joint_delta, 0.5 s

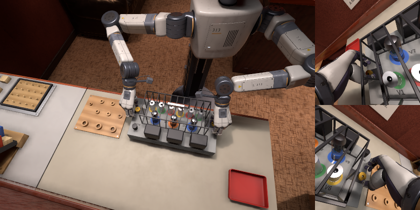R joints 105 111 -113 130 56 -57 51, 385 -460 83, 3 9 -100, 94 -35 0, 36, tips 15 21 125, 24 73 126, 6 72 125, -10 40 66, -21 39 60. L joints 95 8 -104 105 56 -82 101, 497 -67 84, -2 3 -100, -100 2 2, 36, tips 22 -21 125, 24 -72 125, 6 -73 125, -10 -40 66, -21 -39 60. Torso joints 665. Base. Camera 779 -325 854, -48 -2 -88, 4 100 -4

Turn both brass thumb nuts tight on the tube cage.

R502492497497495501510485t505514497i500499500m500500500r500500500l500500500 L499512498506498503495490t490499499m500500500l500500500 B500500500
